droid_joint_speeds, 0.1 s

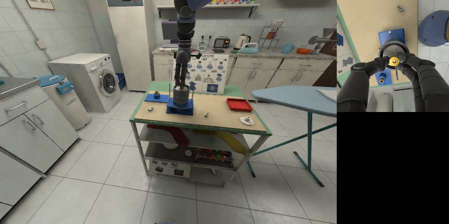R joints 147 7 -139 99 -44 50 12, 746 -6 195, -1 -1 -100, -97 25 0, 12, tips 0 -18 176, 15 18 177, -15 16 178. Torso joints 457. Base. Camera 140 6 464, 77 8 -63, 11 -99 0

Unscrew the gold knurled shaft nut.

[0.15, -0.16, -0.30, 0.02, 0.52, 0.11, -1.77, 1.00, 0.000, 0.000, 0.000, 0.000, 0.000, 0.000, 0.000, 0.000, 0.000, -0.001, 0.000, 0.000, 0.00]
